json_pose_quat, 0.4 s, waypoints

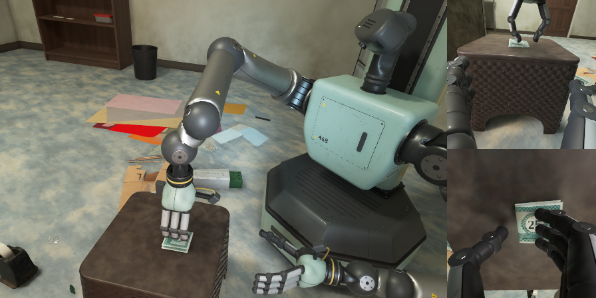R 615 -85 298, -2 0 -100, 70 72 -1, 36, tips 0 -27 144, 23 26 146, 0 26 146, -23 26 146. L 475 83 267, 69 -72 -1, -72 -69 0, 126, tips 0 76 145, 23 -74 147, 0 -74 147, -23 -74 147. Camera 857 370 841, -53 -68 -51, -81 57 8
{"right": {"position": [0.615, -0.085, 0.298], "rotation": [0.007, -0.375, -0.927, 0.004], "gripper": 0.036, "thumb": [0.000, -0.027, 0.144], "index": [0.023, 0.026, 0.146], "middle": [0.000, 0.026, 0.146], "ring": [-0.023, 0.026, 0.146]}, "left": {"position": [0.475, 0.083, 0.267], "rotation": [0.277, 0.654, -0.277, 0.647], "gripper": 0.126, "thumb": [0.000, 0.076, 0.145], "index": [0.023, -0.074, 0.147], "middle": [0.000, -0.074, 0.147], "ring": [-0.023, -0.074, 0.147]}}

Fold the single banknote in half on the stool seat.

{"right": {"position": [0.619, -0.081, 0.285], "rotation": [0.006, -0.375, -0.927, 0.004], "middle": [0.000, 0.027, 0.146]}}
